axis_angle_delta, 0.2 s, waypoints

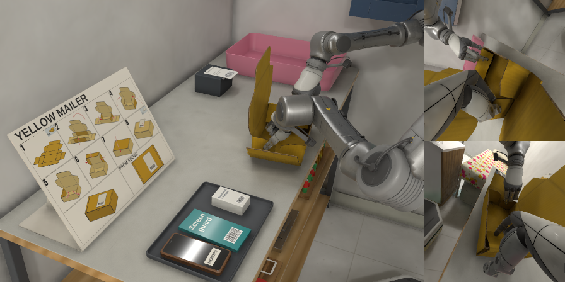R 550 -173 841, -2 -8 -100, 20 98 -9, 43, tips 12 9 134, 17 91 136, 7 47 80, -11 44 71. L 589 53 831, 50 2 -86, -5 100 0, 0, tips 17 -42 134, 18 -54 135, 7 -49 68, -11 -47 60. Base. Camera 210 1111 1512, 40 -75 -52, -88 -48 2

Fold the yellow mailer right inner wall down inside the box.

right position: 0.4 0.2 -0.1; rotation: -0.18 0.07 0.98 3.6; gripper: 3.9; thumb: 0.1 0.3 0.0; index: 0.0 -0.5 0.0; middle: 0.0 0.0 0.0; ring: 0.0 -0.1 -0.1
left position: 0.1 0.0 -0.3; rotation: 0.32 0.94 -0.09 0.3; thumb: -0.1 -2.9 -1.3; index: 0.7 3.3 -1.9; middle: 0.0 0.1 0.1; ring: 0.0 0.0 0.0
